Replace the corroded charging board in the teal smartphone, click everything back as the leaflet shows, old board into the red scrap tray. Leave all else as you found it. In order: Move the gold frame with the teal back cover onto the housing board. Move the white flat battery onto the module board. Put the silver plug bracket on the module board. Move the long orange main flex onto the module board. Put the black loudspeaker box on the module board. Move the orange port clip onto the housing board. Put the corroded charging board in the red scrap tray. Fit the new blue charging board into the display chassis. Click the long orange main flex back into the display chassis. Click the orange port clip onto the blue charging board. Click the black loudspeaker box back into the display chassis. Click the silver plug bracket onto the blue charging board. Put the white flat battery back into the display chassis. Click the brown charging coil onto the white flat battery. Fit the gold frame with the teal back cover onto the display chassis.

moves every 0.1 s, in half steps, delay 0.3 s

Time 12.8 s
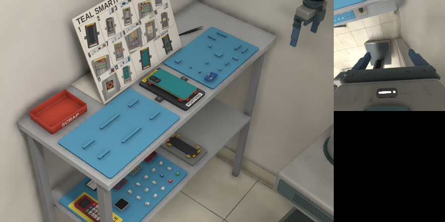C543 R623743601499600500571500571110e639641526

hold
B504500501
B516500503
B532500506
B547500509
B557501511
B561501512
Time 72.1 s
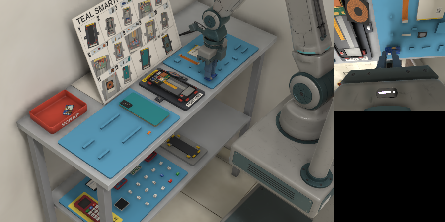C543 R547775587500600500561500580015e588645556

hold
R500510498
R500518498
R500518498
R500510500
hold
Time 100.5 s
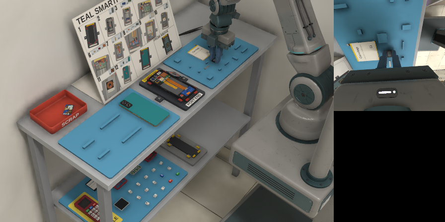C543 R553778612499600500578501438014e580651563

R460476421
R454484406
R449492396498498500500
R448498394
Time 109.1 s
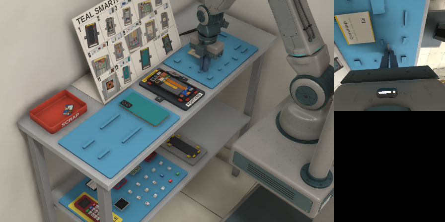C543 R543781601500600500578500438004e574652559

R497480492
R491480481
R481476466
R472474445
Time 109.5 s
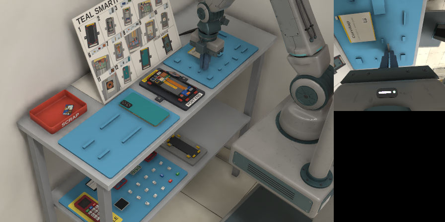C543 R543777600500600500578500438004e576650556

R463478429500498500500
R458486419
R455496416
R456502418498500500500
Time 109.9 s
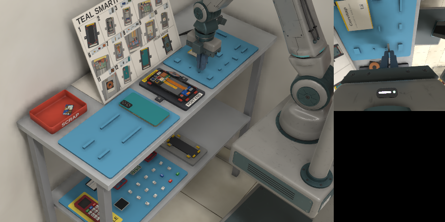C543 R538772590500600500579500438004e578647549

R456508419
R464512431
R472512445
R483510464
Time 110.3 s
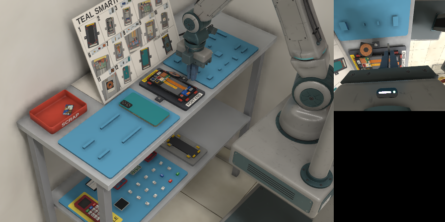C543 R529772574500600499579500438004e575647542

R491508481
R497504492
R498502498
hold
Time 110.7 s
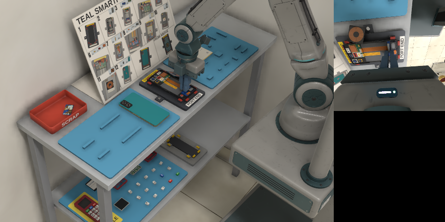C543 R525775565500600499579500439004e573647539

hold
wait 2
R500504500500500502500
R498508500
R498508500
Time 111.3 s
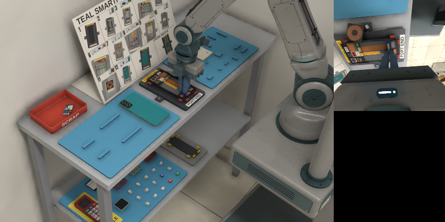C543 R525775565500600499579500439004e572648539

R498506502
R500504500
R500502500500500500510
R500502500500500500505
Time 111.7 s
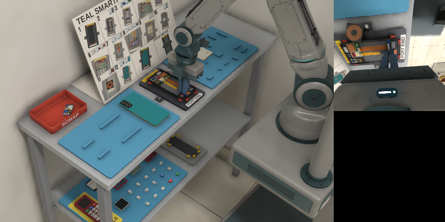C543 R524776565499600499579500438004e571648540

R504500497
R504494497
R502488502
R512488514
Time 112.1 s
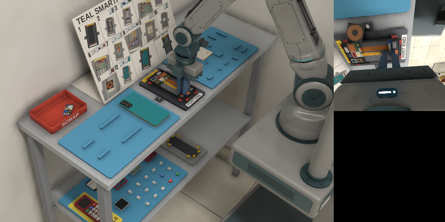C543 R524777565499600499579500438008e571648540

R520494525
R517500522
R507500509
hold
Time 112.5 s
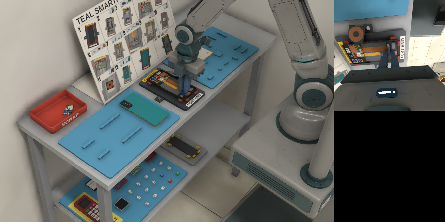C543 R526775568499600499579501439008e573647540

R500500500500500500492
hold
hold
R500504500
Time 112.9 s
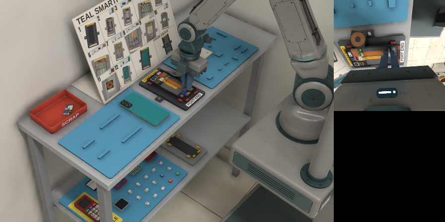C543 R527775569499600499579500439000e574647541

R500508500
R500510500
R500512500
R500516500
R500518502
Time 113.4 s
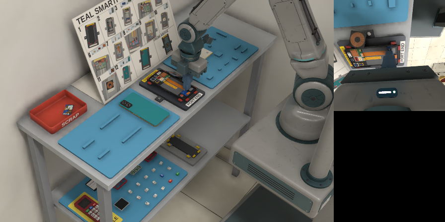C543 R527776569499600499579500438000e573647541

hold
hold
R500512502
R500504502
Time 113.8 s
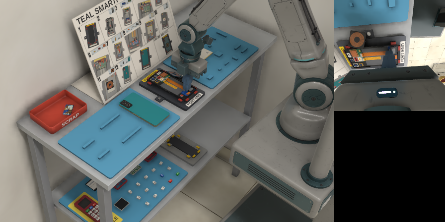C543 R527776569499600499579501439000e573648541

hold
hold
hold
hold
hold
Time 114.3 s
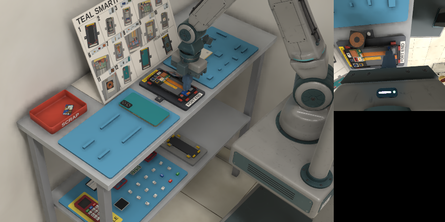C543 R527776569499600499579500438000e573648541

R500496502
R500490502500498500500
R501486510500492500500
R505488520500484500518
R508490543500468500500
R513490565500452500529
R517490587500434500500
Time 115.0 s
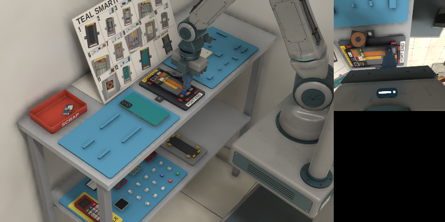C543 R528774571499600499582500443006e574647542

R521492600500424502518
R522494608500418502500
R524498610502416500517
R524502608502416500500
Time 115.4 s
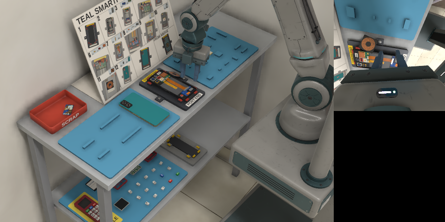C543 R530772584499600499597501474050e577648551

R523508606502418500500
R521514606500420500500
R520518598500422500500
R517522576502436500500e517530564
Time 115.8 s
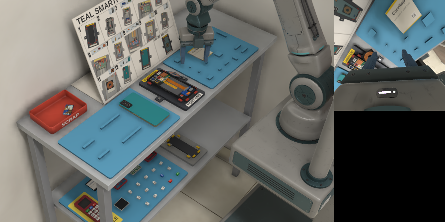C543 R535772605499600499595501531070e580652564

R512522553502454502500e513524549
R506518529502472502500
R502512514500486500500
hold
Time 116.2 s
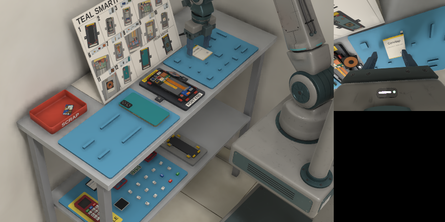C543 R539776623500600500569500572070e583658577

hold
R500500500500500500500
hold
hold
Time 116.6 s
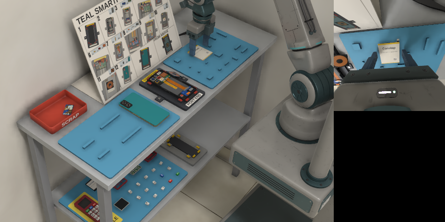C543 R539778626500600500562501578070e583659579

R500508500
R500514500
R500514500
R500510500
hold
